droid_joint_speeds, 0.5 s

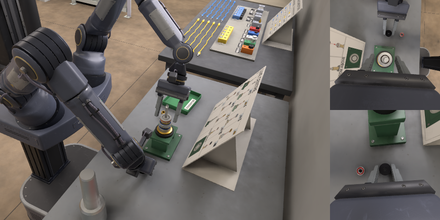R joints 2 47 -8 98 26 40 61, 484 -142 17, 0 50 -87, 100 0 0, 35. L joints -32 42 -26 92 35 52 80, 498 4 145, 0 -50 -87, -100 -1 0, 60. Torso joints 481. Base. Camera 715 -659 747, -25 73 -64, 92 38 8

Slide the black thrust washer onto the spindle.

[-0.05, -0.09, -0.03, 0.02, -0.02, 0.07, 0.06, 1.00, 0.05, -0.07, -0.02, 0.04, -0.03, 0.04, -0.05, 0.46, 0.000, 0.000, 0.000, 0.000]
